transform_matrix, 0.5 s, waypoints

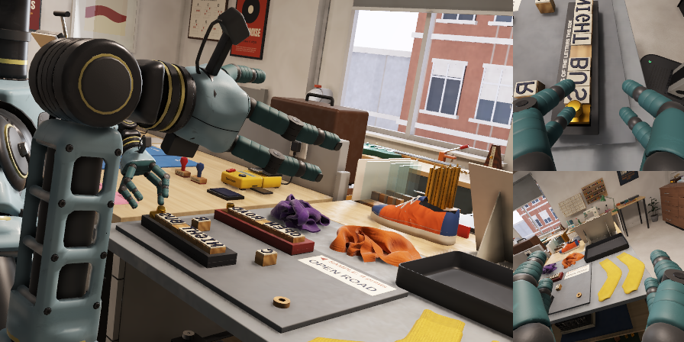R 380 -297 397, 85 51 -12, 44 -81 -38, 112, tips 19 -66 131, 19 66 131, -19 66 131, -19 -66 131. L 284 517 92, 35 -62 -70, -90 -44 -6, 51, tips 19 34 131, 19 -34 131, -19 -36 131, -19 34 131. Base. Camera 233 -885 458, 21 96 -19, 97 -19 13
right matrix: 0.288 0.442 0.850 0.380 -0.268 -0.815 0.515 -0.297 0.919 -0.376 -0.116 0.397; gripper: 0.112; thumb: 0.019 -0.066 0.131; index: 0.019 0.066 0.131; middle: -0.019 0.066 0.131; ring: -0.019 -0.066 0.131
left matrix: 0.265 -0.897 0.355 0.284 -0.646 -0.438 -0.625 0.517 0.715 -0.064 -0.696 0.092; gripper: 0.051; thumb: 0.019 0.034 0.131; index: 0.019 -0.034 0.131; middle: -0.019 -0.036 0.131; ring: -0.019 0.034 0.131
base: 0.000 0.000 0.000

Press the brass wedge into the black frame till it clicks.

right matrix: 0.289 0.441 0.849 0.383 -0.265 -0.816 0.514 -0.292 0.920 -0.374 -0.119 0.398
left matrix: 0.309 -0.896 0.320 0.285 -0.621 -0.445 -0.645 0.519 0.720 0.001 -0.694 0.098; gripper: 0.052; middle: -0.019 -0.028 0.133; ring: -0.019 0.033 0.131
